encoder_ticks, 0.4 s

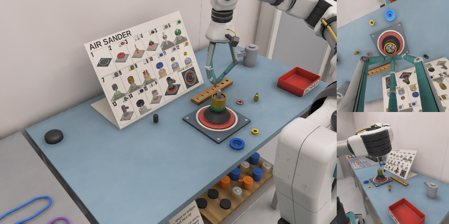R joints 103 50 -77 107 -80 106 -162, 465 -170 161, 0 0 -100, 76 65 0, 1, tips 0 -8 199, 6 4 199, -5 3 199. Torso joints 282. Base. Camera -90 494 705, 60 -51 -62, -65 -76 -1
3216,2616,1169,3268,1138,3253,210,1,0,-8,199,6,4,199,-5,3,199,282,0,0,2048

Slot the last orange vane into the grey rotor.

3194,2620,1165,3283,1122,3237,185,1,0,-5,197,2,1,198,-1,1,197,282,0,0,2048
